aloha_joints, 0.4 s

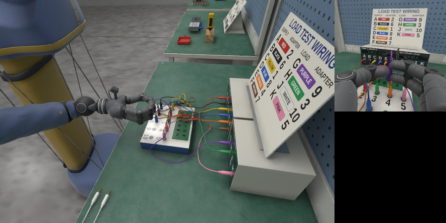R joints 23 66 -100 128 84 -16 120, 554 -357 974, 100 3 -6, 3 -100 0, 3, tips 0 -15 159, 15 10 160, -15 12 160. Torso joints 850. Base. Camera 640 -906 1416, -5 76 -65, 100 2 -5
[0.402, 1.146, -1.746, 2.231, 1.462, -0.287, 2.089, 0.02, 0.000, -0.015, 0.159, 0.015, 0.010, 0.160, -0.015, 0.012, 0.160, 0.850, 0.000, 0.000, 0.000]

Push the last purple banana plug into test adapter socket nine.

[0.199, 1.081, -1.552, 2.141, 1.436, -0.203, 2.088, 0.00, 0.000, -0.003, 0.152, 0.015, 0.001, 0.155, -0.015, 0.001, 0.154, 0.851, 0.000, 0.000, 0.000]
